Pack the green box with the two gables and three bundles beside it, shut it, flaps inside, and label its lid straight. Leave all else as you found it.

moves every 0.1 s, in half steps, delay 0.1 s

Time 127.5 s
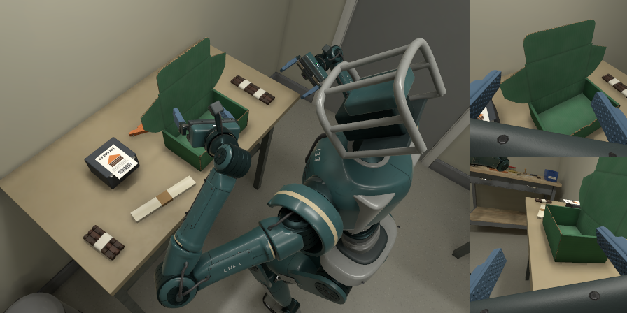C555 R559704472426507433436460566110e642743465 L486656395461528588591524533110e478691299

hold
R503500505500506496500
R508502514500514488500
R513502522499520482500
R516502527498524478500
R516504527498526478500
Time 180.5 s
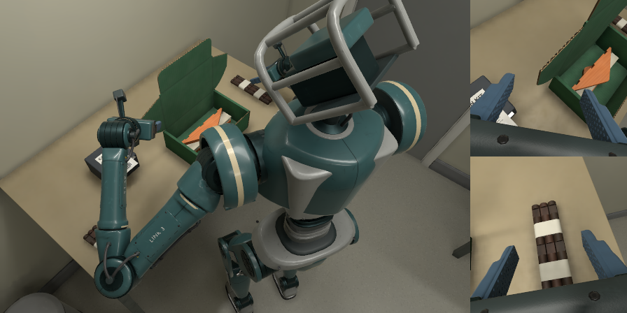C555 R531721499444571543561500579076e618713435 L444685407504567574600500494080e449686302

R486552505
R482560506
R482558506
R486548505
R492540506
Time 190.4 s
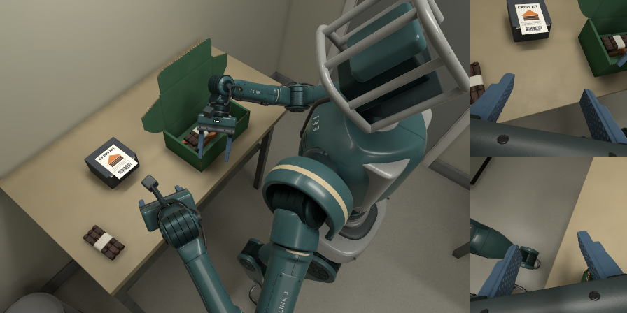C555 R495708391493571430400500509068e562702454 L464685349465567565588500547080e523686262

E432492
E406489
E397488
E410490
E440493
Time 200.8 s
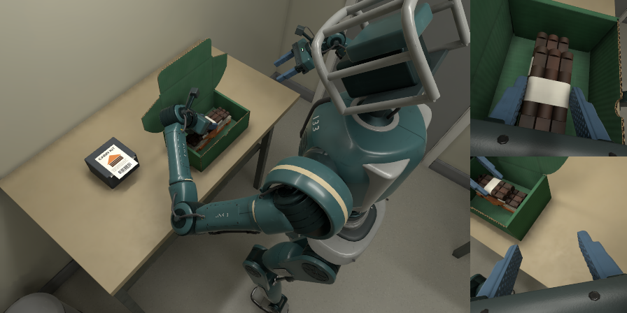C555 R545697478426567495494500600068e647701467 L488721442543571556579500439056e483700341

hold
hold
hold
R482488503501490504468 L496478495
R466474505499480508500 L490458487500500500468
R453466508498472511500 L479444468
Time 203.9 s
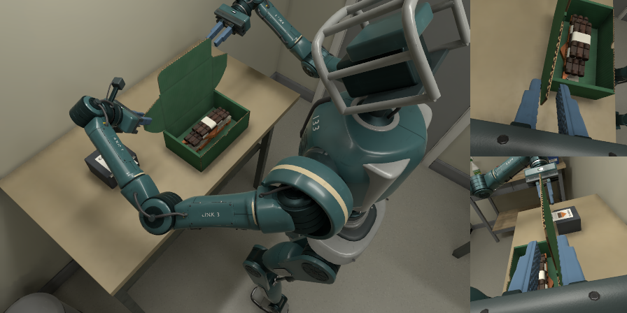C555 R488667473441528424421500561020e578686481 L444690417543571556580500439020e469677333

R487506482 L511518514
hold
hold
R500500500500498500480 L502500499500500500480
Re492504493
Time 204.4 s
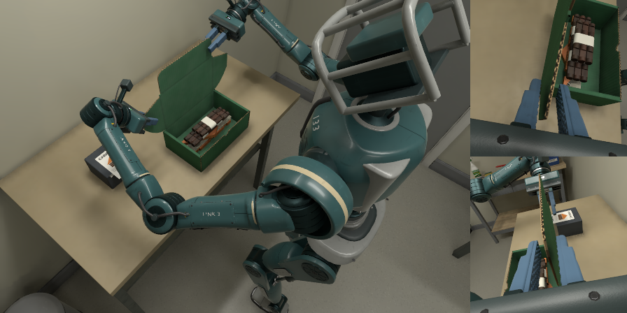C555 R485668469441528424421500561020e576687480 L447695420543571556580500439020e470679334

R500500500500500500500 L499500498
hold
hold
hold
hold
hold
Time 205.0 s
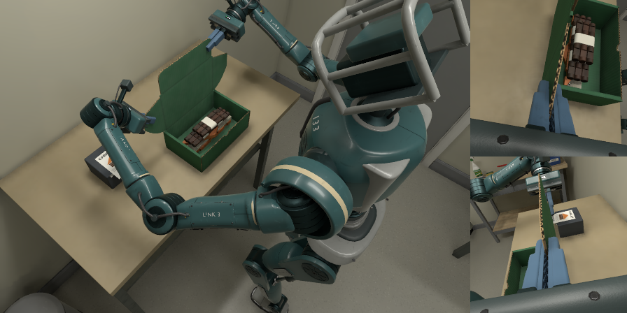C555 R485668468442528423420500560002e575688479 L447695420542571556580500440002e470679334

hold
R503500498507502510500
R508500494514502519500
R510502493518502524500
R511502492520500527500
R511504492522500529500
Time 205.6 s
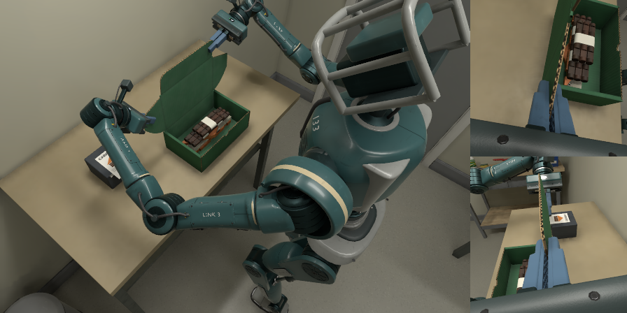C555 R486668467438527426421483560002e578691479 L447695420542571557580501440002e470679334

R511506492523502528500
R511506492523502528500
R511508492523500530500
R511510492523500530500
R510510493523500530500
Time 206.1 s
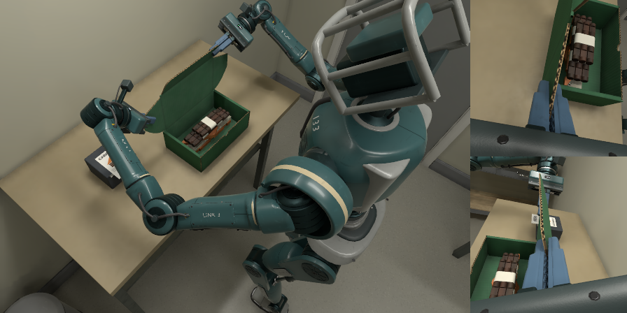C555 R490670464431524432432449552002e585698476 L447695420542571557580501439002e470679334

R510512493522500529500
R510512493522500529500
R508514494523500528500
R508516494522500526500
R508516494522502529500
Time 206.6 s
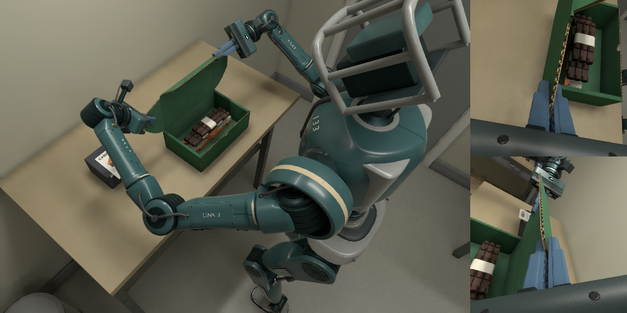C555 R492672463426519436447426540002e590703474 L447695420542571557580501439002e470679334

R506518495522502529500
R506518495522500526500e511526474
R505518496522500526500
R505520496522500526500
R504520499522500526500
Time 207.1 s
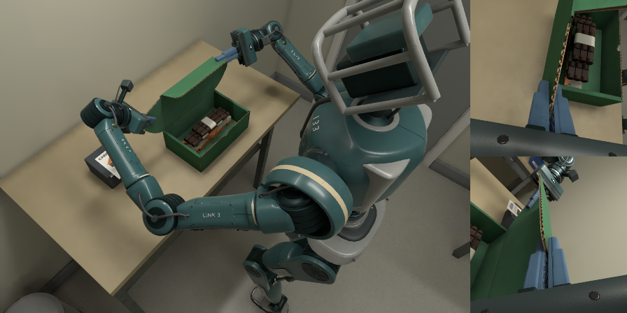C555 R494676461421510439472406521002e594711467 L447695420542571557580501440002e470679334

R504522499522500526500
R502522499519500526500
R502520499517500522500
R502518499515500516500
R501514502509500508500
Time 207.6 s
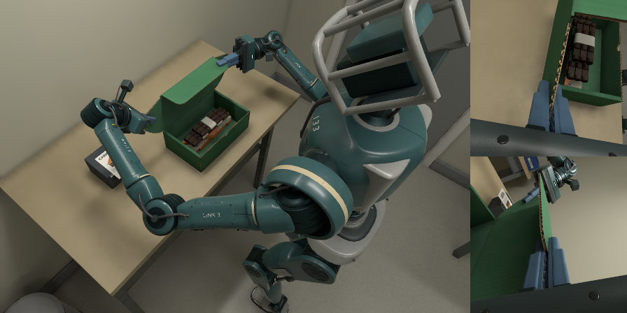C555 R495679461420502440494400505002e596714462 L447695420542571557580502439002e470679334

hold
hold
R500508500499500498515
R500508500499500498510
hold
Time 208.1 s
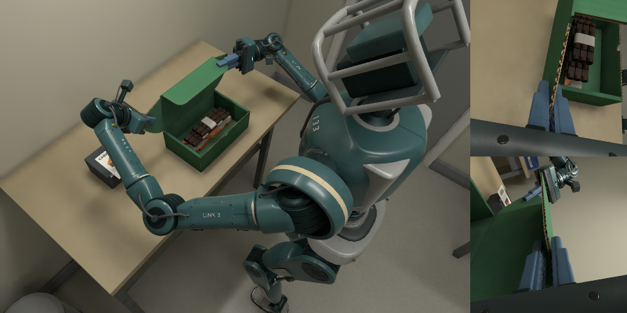C555 R495680461420501440497400503014e596715461 L447695420542571557580501439002e470679334

hold
R504502502499500498517
R518502514
R535502526500500497518
R546500538498502494500
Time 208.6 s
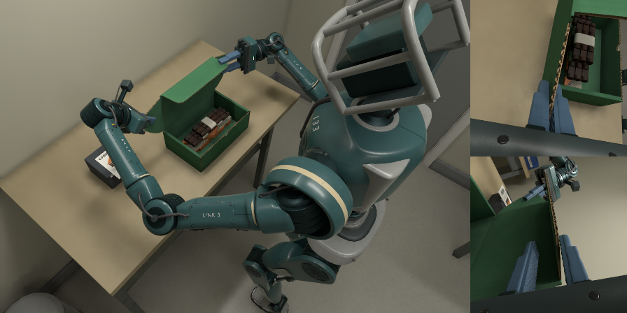C555 R497680463420501440496400503032e597715461 L447695420542571557580501439002e470679334

R548500544495502486500
R530500540490506477500
R511500532487508470500
R502500526486508468500e503478528
R501502524485508466500
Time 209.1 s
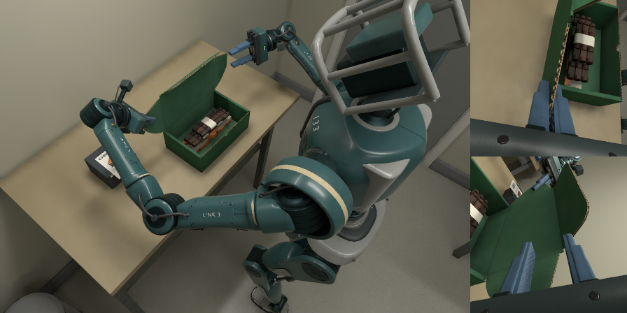C555 R505680473418513444477403511035e605712468 L447695420542571557580500440002e470679334

R499502526485510466500
R500502527486510465500
R504500525488510467500
R504500525486510468500
R502502526485508466500
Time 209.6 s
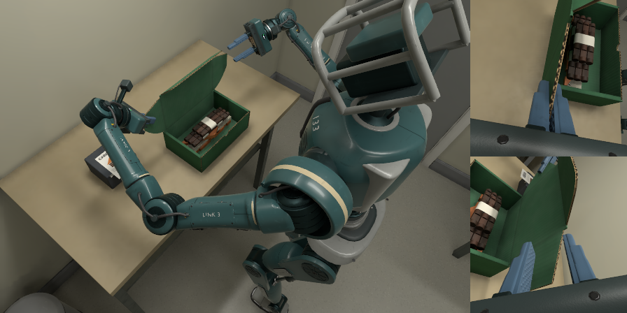C555 R505681479420531448450417526035e605704476 L447695420542571557580500440002e470679334

R504502525485508466500
R504500525488510467500
R504500525488510467500
R504500525485510466500
R505502524485508466500
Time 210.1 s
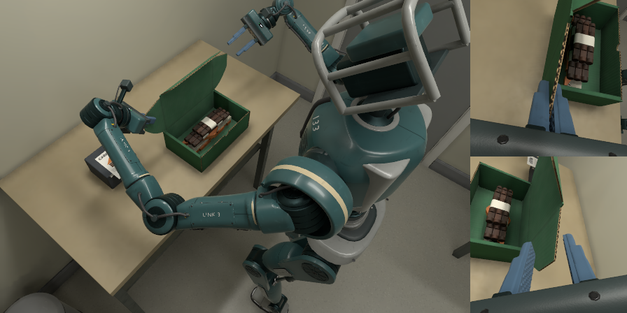C555 R506681486429549450430441541035e602695484 L447695420542571557580500440002e470679334

R502504519488508467500e472470513
R498508517488510467500
R492510513485510466500
R491512512485508466500
R492514509486508465500
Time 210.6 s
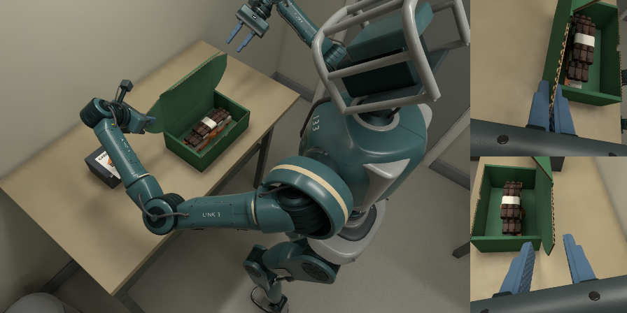C555 R505683491444564447420475554035e593685488 L447695420542571557580500440002e470679334

R492514509488510467500
R490512507488510471500
R493508508490508477500
R497504502494504485500
R498502501
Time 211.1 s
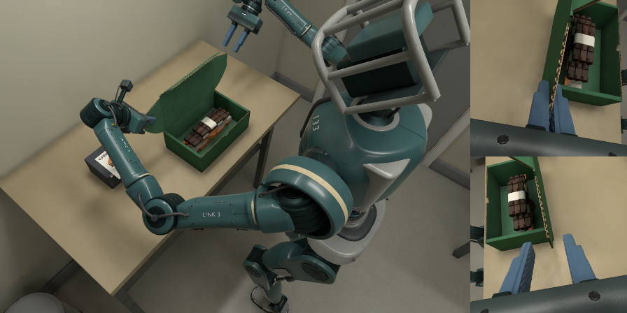C555 R503686493457571444421500561035e586678488 L447695420543571556580500439002e470679334

hold
hold
R493514488501498502500
R485528476502498503500
R480536470
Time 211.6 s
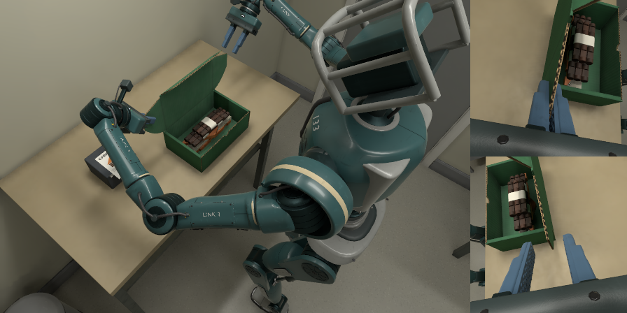C555 R502689491457571444420499560035e586680488 L447695420543571556580500440002e470679334

R477538470
R477536472
R480530477
R489518486
hold
